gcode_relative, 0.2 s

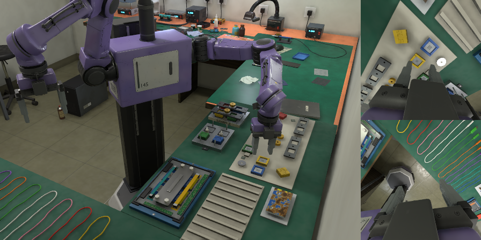R 365 -459 1090, 0 0 -100, 0 -100 0, 94. L 589 190 867, -1 0 -100, -45 -89 1, 45. Base. Camera 1260 -489 1563, -75 40 -53, 47 88 -1

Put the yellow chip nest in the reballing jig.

T2 G91 G1 X36.7 Y14.1 Z-6.2 A-0.1 B0.0 C5.9 S45.3
